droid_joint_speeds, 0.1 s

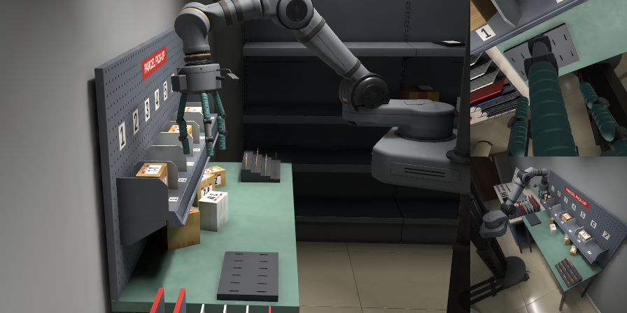R joints -18 -20 36 69 -19 94 -30, 510 341 298, -13 9 -99, 61 -78 -15, 85. Torso joints 827. Camera -175 1602 706, 42 -86 -29, -90 -43 -1

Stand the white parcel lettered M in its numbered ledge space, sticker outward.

[0.17, 0.23, 0.00, 0.44, 0.38, -0.05, 1.02, 0.33, 0.000]
